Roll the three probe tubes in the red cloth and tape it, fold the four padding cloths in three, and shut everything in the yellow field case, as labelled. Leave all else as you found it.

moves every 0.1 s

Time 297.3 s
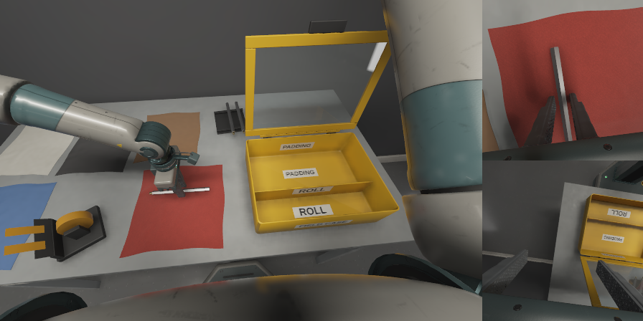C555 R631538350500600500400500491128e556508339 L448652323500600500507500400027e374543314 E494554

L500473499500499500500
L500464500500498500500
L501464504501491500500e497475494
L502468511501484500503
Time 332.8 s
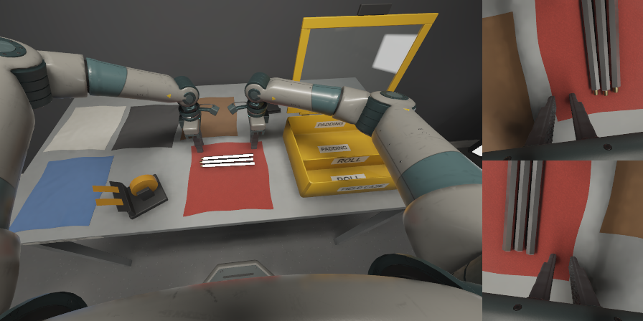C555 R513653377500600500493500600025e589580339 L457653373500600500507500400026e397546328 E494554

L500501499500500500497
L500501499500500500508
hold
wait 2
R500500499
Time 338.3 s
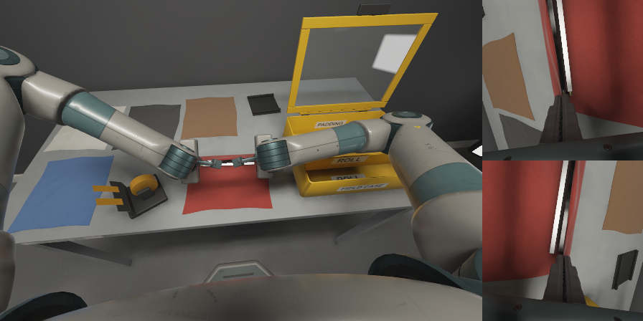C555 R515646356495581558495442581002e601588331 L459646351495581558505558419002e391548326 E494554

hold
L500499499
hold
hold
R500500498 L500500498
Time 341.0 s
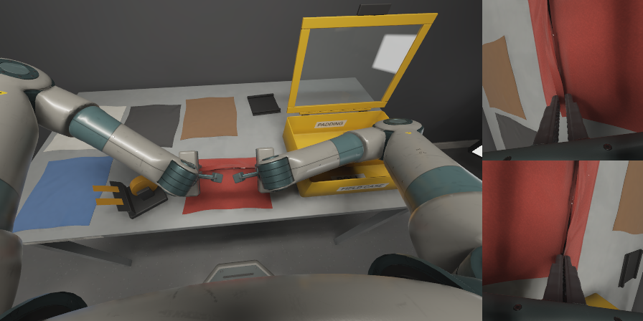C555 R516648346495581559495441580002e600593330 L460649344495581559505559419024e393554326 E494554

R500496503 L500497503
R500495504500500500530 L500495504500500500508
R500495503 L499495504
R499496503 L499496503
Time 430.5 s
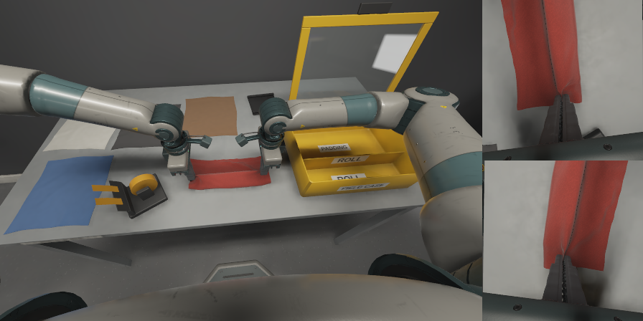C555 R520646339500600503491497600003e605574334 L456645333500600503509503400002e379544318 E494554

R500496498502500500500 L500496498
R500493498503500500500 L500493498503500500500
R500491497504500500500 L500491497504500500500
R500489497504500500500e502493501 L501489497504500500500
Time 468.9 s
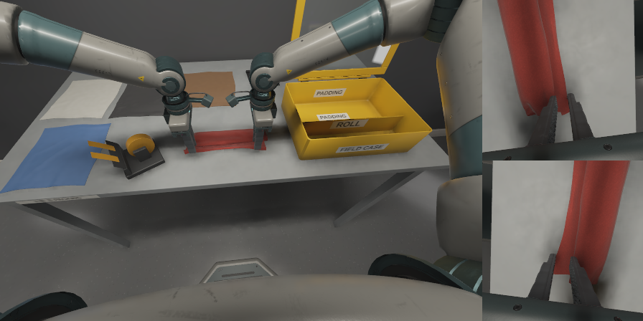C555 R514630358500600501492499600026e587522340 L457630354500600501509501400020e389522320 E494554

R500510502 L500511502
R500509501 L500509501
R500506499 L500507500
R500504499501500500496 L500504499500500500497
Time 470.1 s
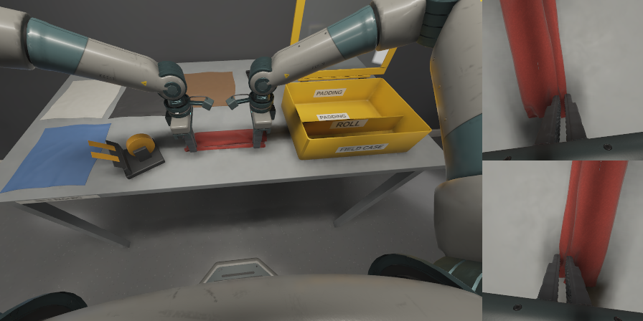C555 R514633361500600502491498600011e586524341 L457633356500600502509502400009e390524321 E494554

hold
R500502502500500500497 L500503502
R500502502
R500503503500500500505 L499503502
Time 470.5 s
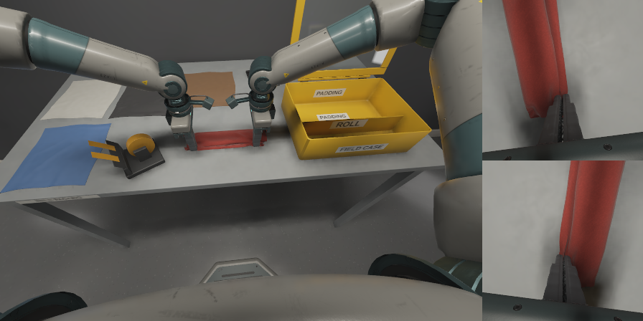C555 R514633361500600502491498600002e586524341 L457633357500600502509502400003e390525322 E494554

hold
hold
R500502500500500500495
R500502500
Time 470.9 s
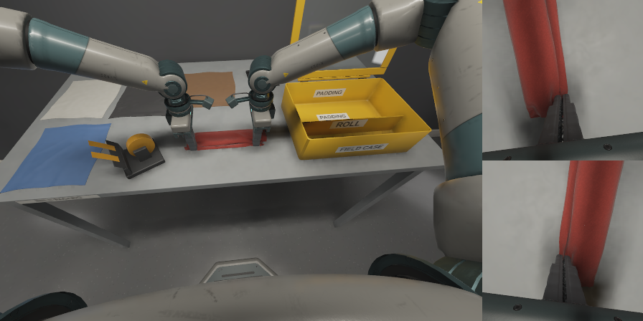C555 R513633362500600502491498600001e586525341 L457633357500600502509502400003e390525322 E494554

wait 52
R500501500 L499501500
R500498500499500500500 L499498500499500500500
R500494501498500500500 L499494500497500500500
R500490501496500499500 L500490501496500500495
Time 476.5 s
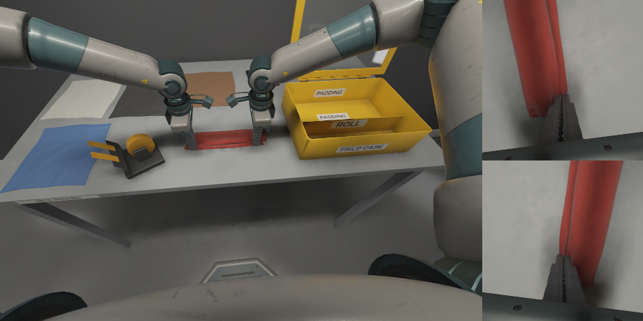C555 R513632362500600501491499600001e586524341 L457632357500600501509501400003e390525321 E494554

R500486502493500499500 L500486502493500500500
R500484503490500499500 L500484503490500499500
R500485505487500499500 L499485504487500499500
R499487506485500499500 L500488505485500498500
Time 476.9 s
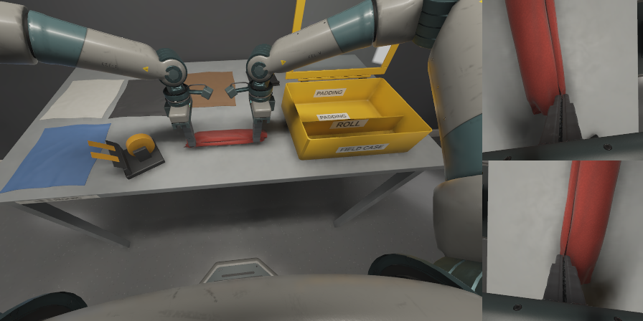C555 R514629363501600494492506599001e585525341 L456629358501600494509494401002e391525322 E494554

R499490505487500499500 L500490505487500499500
R499493503490500499500 L500493504490500499500
hold
hold
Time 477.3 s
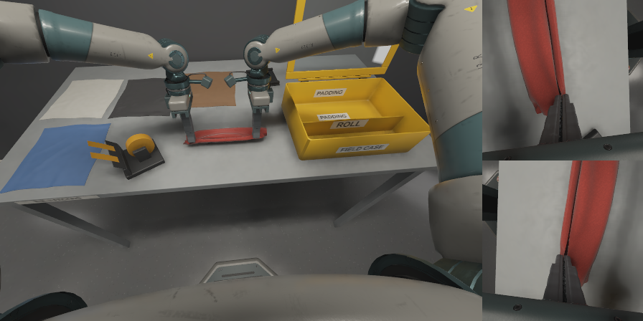C555 R513626364502598481492519598001e583528342 L456626359502598481509481402002e393528323 E494554

R500498499
hold
hold
hold
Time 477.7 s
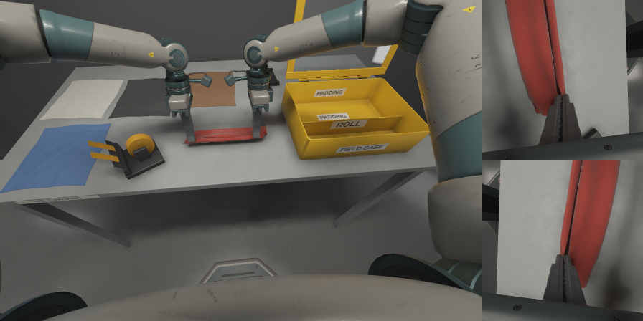C555 R513625365502598480492521598001e583528342 L456625360502598479509479403002e393528323 E494554

hold
hold
R500499499499500500500 L500499499499500500500
R500499500498500500500 L500499500498500500500
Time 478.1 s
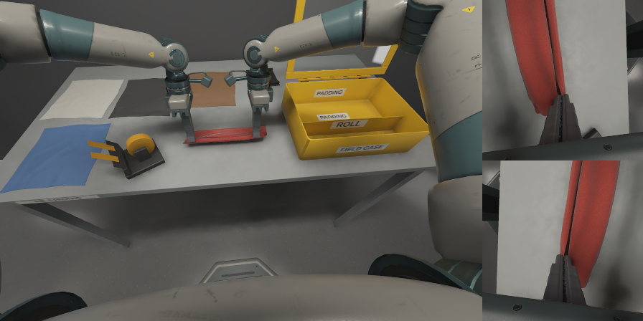C555 R513625365502598479492521598001e583528342 L456625360502598479509479403002e393528323 E494554

R500499501496500500500 L500499501496500499500
R500499502493500499500 L500499502493500499500
R500499504489500499500 L500499503489500499500
R500499506486500498500 L499499505486500499500
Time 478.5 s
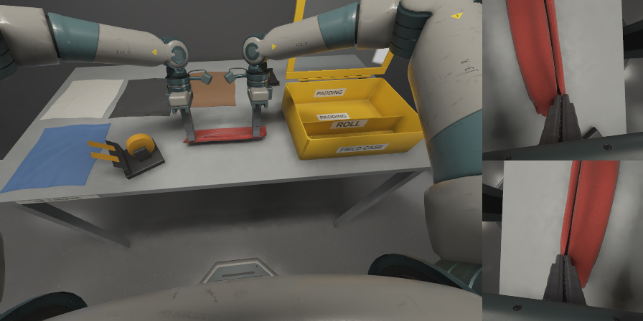C555 R513625366502596471492529595001e581530343 L456625361503596472509471405002e395530325 E494554

R500499507484500498500 L499499507483500499500e527522515
R500500507482500498500 L499500507482500498500e530525516
R499500507482500498500 L499500507482500498500
R499501506483500499500 L500501506483501498500
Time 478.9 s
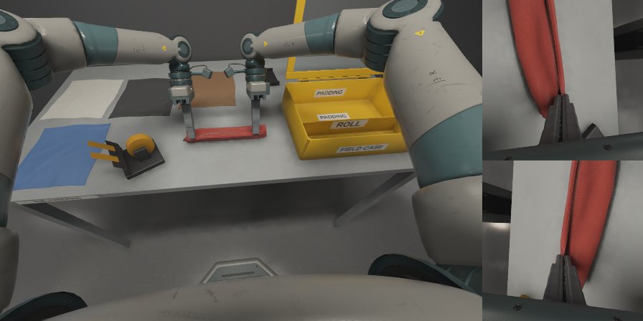C555 R513625368504590456493544589001e573538346 L456626363504590456508456411002e403537329 E494554

R499502505484500499500 L500501505484501499500
R500502503488500499500 L500501504487500499500
R500501502491500499500 L500501502491500499500
R500500500
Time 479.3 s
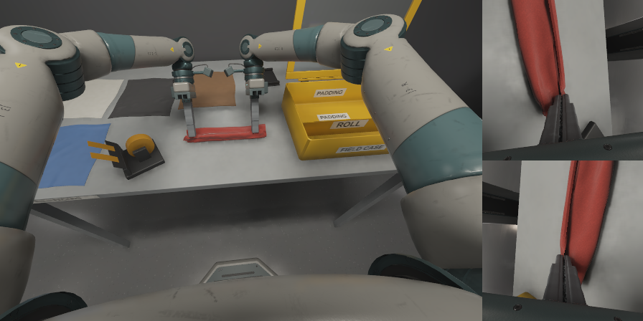C555 R513626370504582442493558581001e565545347 L456626365506581442507442419002e411544332 E494554

hold
hold
hold
hold
R501500500499500500500 L500500500499500501500
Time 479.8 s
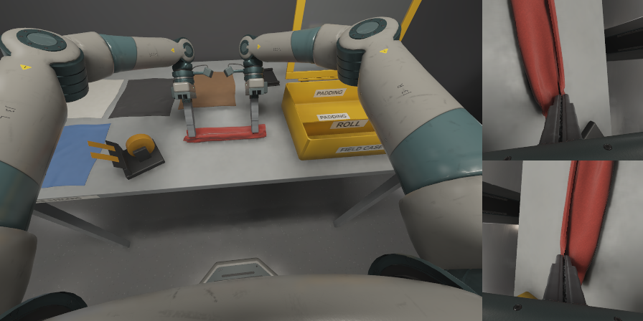C555 R513626370505581442493559581001e563546347 L456626365506581441507441419002e412545333 E494554

R501500501498500500500 L500500501498500500500
R500500503496500499500 L500500503496500500500
R500501504495500499500 L500501504495500500500
R500501504495499499500 L499501503495500500500
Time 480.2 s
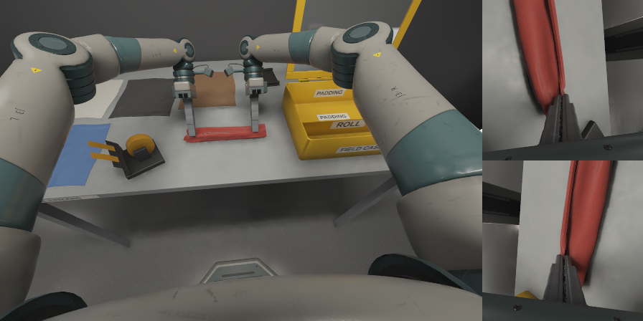C555 R513626371505580440494561579001e560549347 L456626366506579440507439421002e415548334 E494554

R500501503496499499500 L499501502496500500500
hold
hold
R500499498
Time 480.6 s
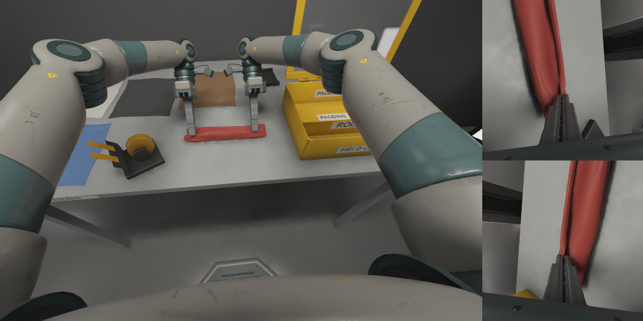C555 R513627372506577436494564576001e556551347 L456627367506577436507436424002e419550334 E494554

hold
hold
L500498498500500500510
L500497496500500500512
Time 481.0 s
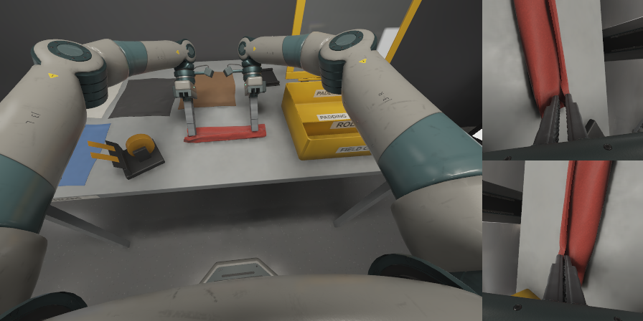C555 R513627372506577436494564576001e556551347 L456627367506577436507436424014e419550334 E494554

L501496495
L501496494500500500506
L501495495
L500495495
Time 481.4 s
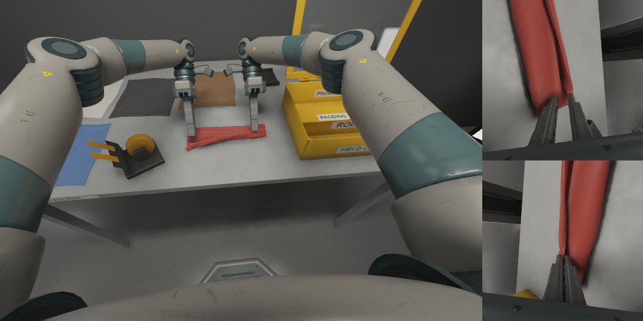C555 R513627372506577436494564576001e556551347 L456626366506577436507436424020e418549334 E494554

L500494498
L499492502500500500505
L499487506
L499482508501500500500
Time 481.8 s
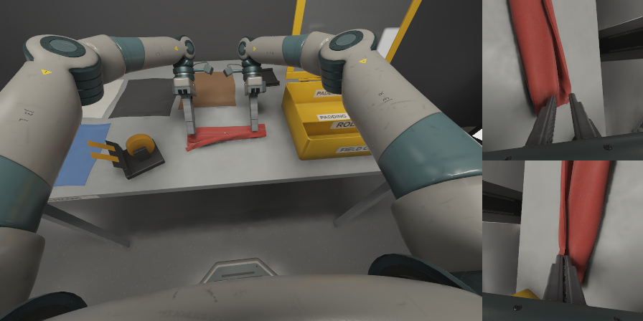C555 R513627372506577436494564576001e556551347 L456623367506577436507436424025e418548334 E494554

L499478507504500500500
L498475503507500500500
L496474499509500501500
L495474496510500501500
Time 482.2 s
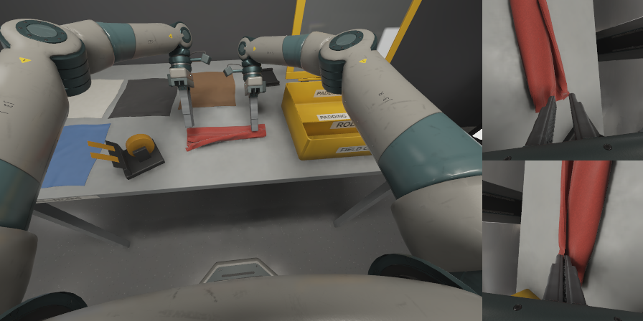C555 R513627372506577436494564576001e556551347 L455616368505581441507441420025e415542333 E494554

L495478494508500501500
L497482494506500500500
hold
L499494497502500500500
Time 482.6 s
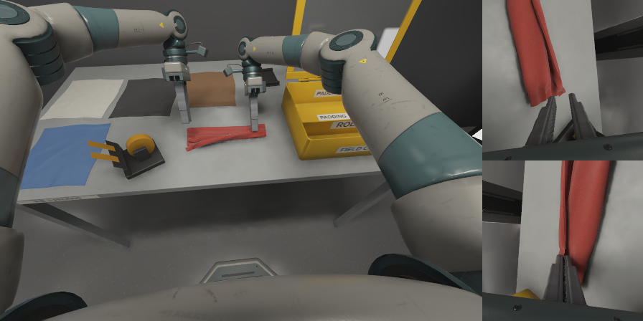C555 R513627372506577436494564576001e556551347 L454611367505584447507447416025e408535331 E494554

hold
hold
hold
hold
L499496498501501499500
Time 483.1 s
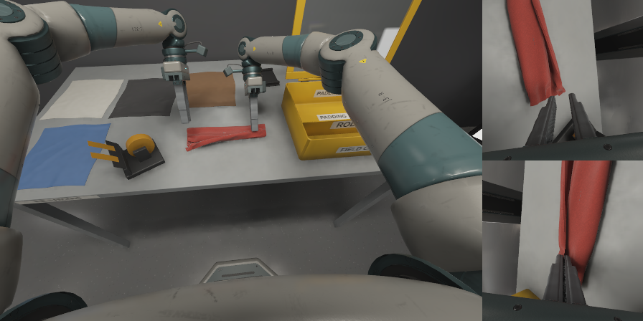C555 R513627372506577436494564576001e556551347 L454611367505585447508447415025e408534330 E494554

L498492497503503499503e498492498
L495484496506505497500
L492477494510508496500
L487470492513511494500
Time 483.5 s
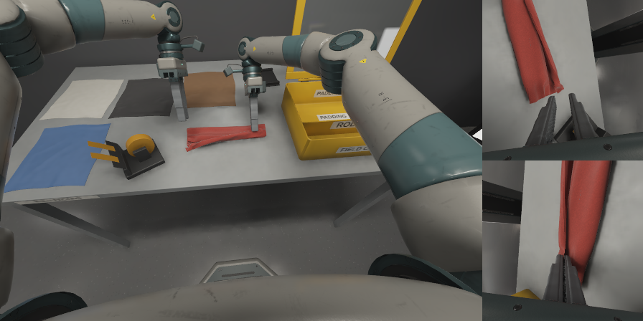C555 R513627372506577436494564576001e556551347 L452607366505588453501453412025e404530328 E494554

L483466490516513492505
L480466488517514491500
L478467487518514491500
L476471486518514492500
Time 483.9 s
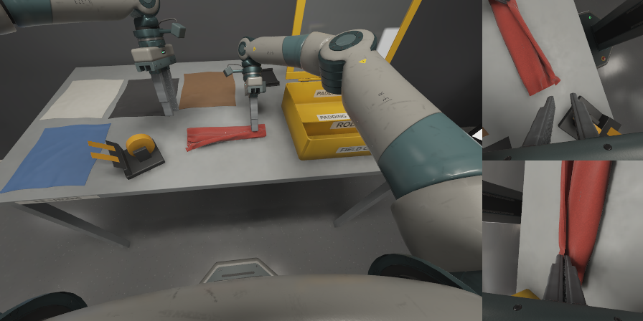C555 R513627372506577436494564576001e556551347 L446597363507595469484470406030e389521319 E494554

L474474485517514492500e451485462
L471477483517515492500e450490459
L467479481517515491500e447495454
L463480479517515491500
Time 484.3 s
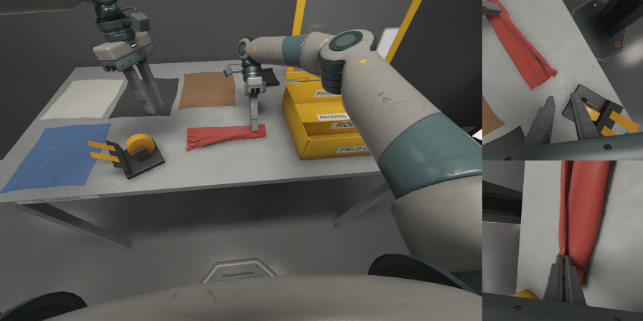C555 R513627372506577436494564576001e556552347 L438590359512598484469488406030e373516306 E494554

L460481477517514491500
L457483476517514492500
L456485475518514492500
L455487475518514492500
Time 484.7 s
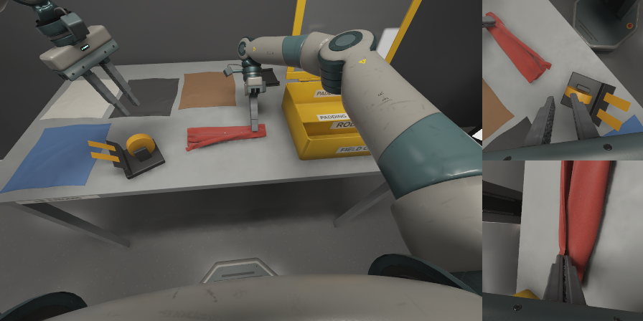C555 R513627372506577436494564576001e556552348 L425585352520598500455509411030e355520288 E494554

L455489475518515492500
L456492475517515492500e460530433
L456496476517515492500e465532432
L457501476517514492500
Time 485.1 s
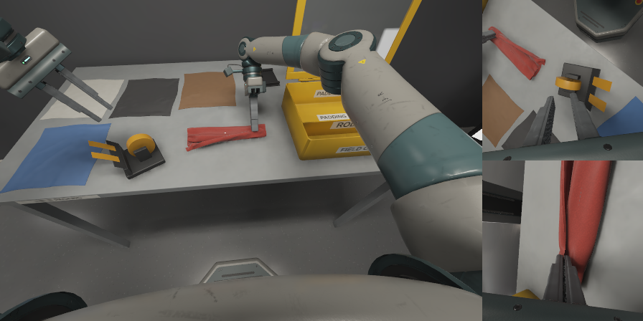C555 R513627372506577436494564576001e556552348 L409583344531593517442533425030e341529266 E494554

L457506476517514492500
L457511476518514492500
L458515476517514492500
L460517477516513492500
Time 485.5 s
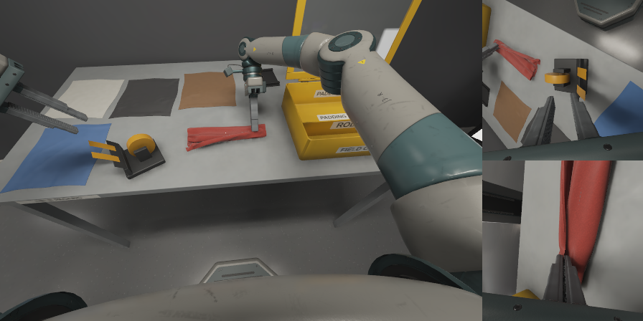C555 R513627372506577436494564576001e556552348 L396586337543586528436551442030e334541244 E494554

L464518479515512493500
L472515484512509495500
L481511488508507497500
L490506493
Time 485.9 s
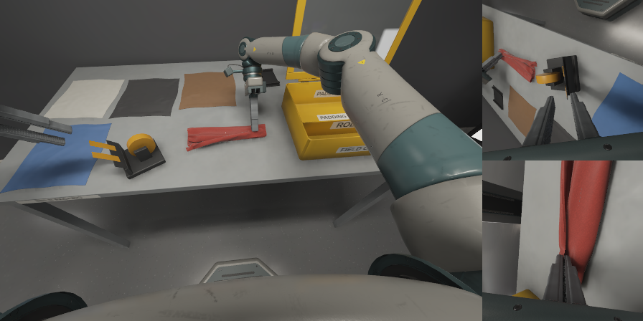C555 R513627373506577436494564577001e556552348 L387591333551579533434561456030e332549229 E494554

L496502497502502500500
hold
hold
L501499499
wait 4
L502498499
hold
hold
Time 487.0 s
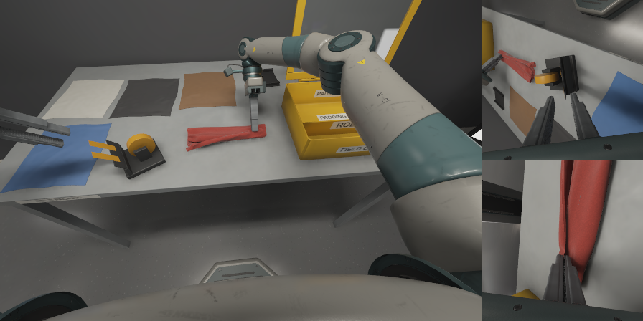C555 R513627373506577436494564576001e556552348 L386592332552579534434562457030e332550227 E494554

L502499499
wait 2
L505505501500500500497
L509511504500500500493
L515521508
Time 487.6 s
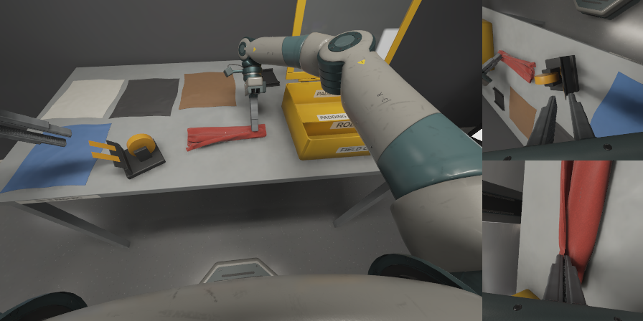C555 R513627373506577436494564577001e556552348 L387593333552579534434562457023e332550228 E494554

L519527511500500500496
L519527511
L517523509
L512515506
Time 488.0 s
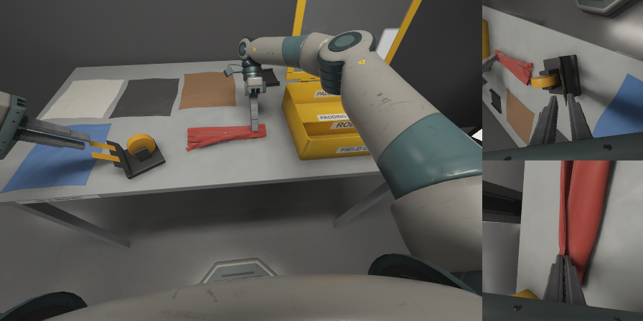C555 R513627373506577436494564576001e556552348 L392601336552579533434562457019e332549232 E494554

hold
hold
L501499499500500500492
L501499499
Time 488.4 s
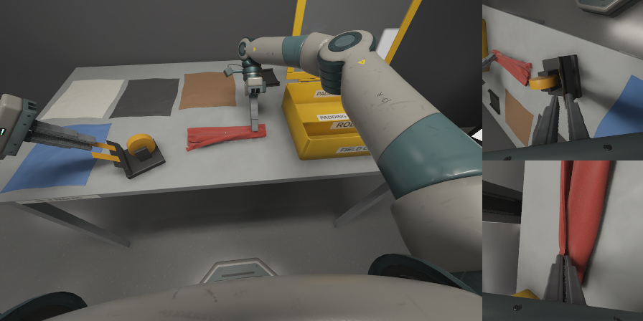C555 R513627373506577436494564576001e556552348 L394604337552579533434562457011e332549233 E494554

L501499499500500500490
hold
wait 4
L502498500
L503497500
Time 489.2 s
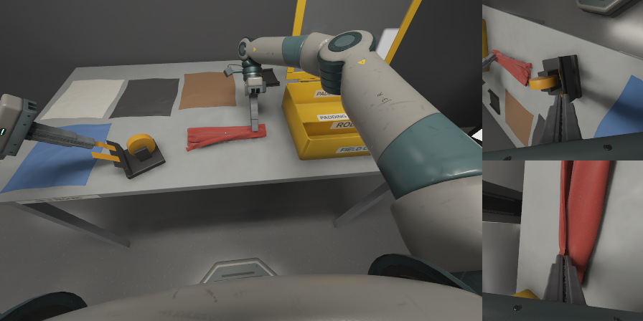C555 R513627373506577436494564576001e556552348 L394604337552579533434562457001e332549233 E494554

L505495502
L507494503
L510494505
L512495506
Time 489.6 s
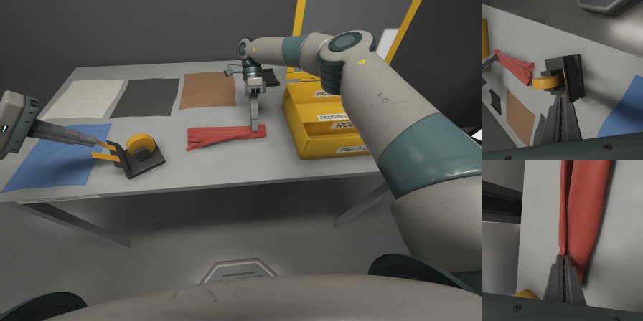C555 R513627373506577436494564576001e556552348 L396602339552579533434562457001e332549235 E494554

L513496507
L514497507
L514497507
L514497507
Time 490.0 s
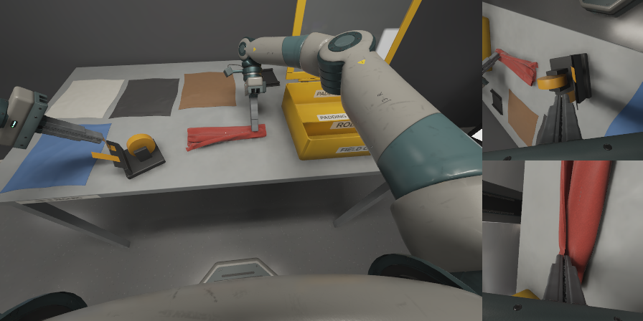C555 R513627373506577436494564576001e556552348 L399602341552579533434562457001e333548239 E494554

L513495507e502493514
L513493507
L513491507
L512491506
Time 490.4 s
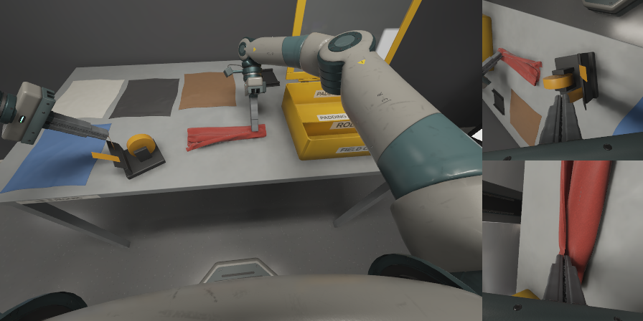C555 R513627372506577436494564576001e556552348 L403600343552579533434561457001e333546243 E494554

L510490505
L509490504
L507491503
L505494501
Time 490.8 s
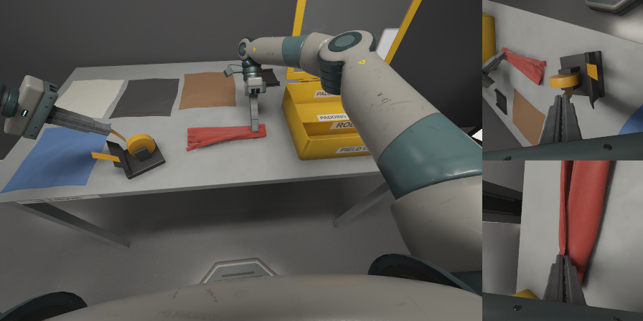C555 R513627372506577436494564576001e556552348 L405598345552579533434562457001e333545245 E494554

L503496500
L502497500
hold
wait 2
L501493498501499500500
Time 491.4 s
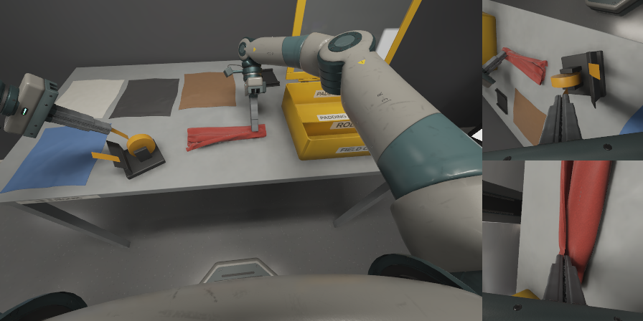C555 R513627372506577436494564576001e556552348 L406597345552579533434562457001e334544246 E494554

L501486497501498500500
L502476497501496499500
L504470498501493499500
L511475504502489499500
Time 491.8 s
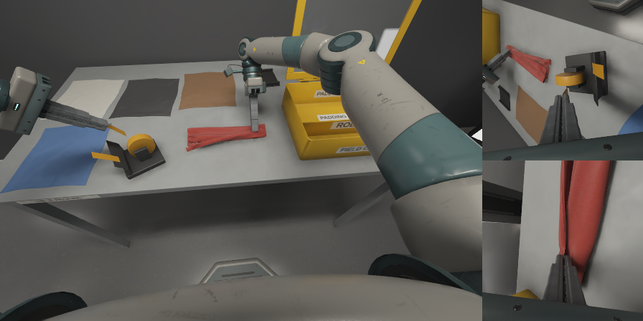C555 R513627372506577436494564576001e556552348 L406592345551578536436563455001e333544244 E494554

L521484509503485499500
L537492517503483499500e505487524
L550495523504482498500e509481538
L561496527504481498500
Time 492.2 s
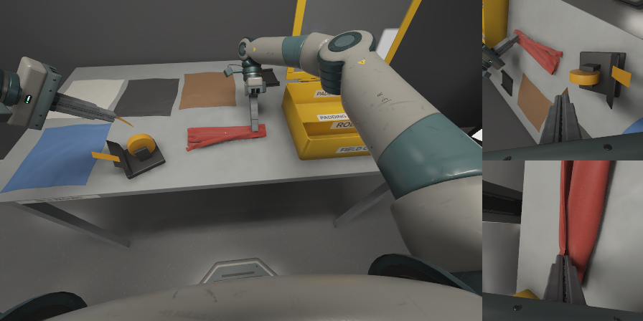C555 R513627373506577436494564577001e556552348 L412588348546577545443564448001e335541250 E494554

L566497527504481498500
R501500499500501501500 L566498522504481498500
L563500518504482498500
L559502514504482497500e534484569
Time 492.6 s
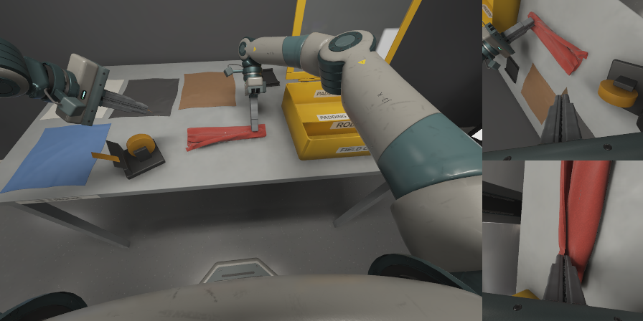C555 R513627372506577436494564576001e556552348 L431588356536575556455566440001e341533269 E494554

R501499498500500500500 L557506512504482497500
L556511510504482497500
L556514509504482497500
L556517509504482497500
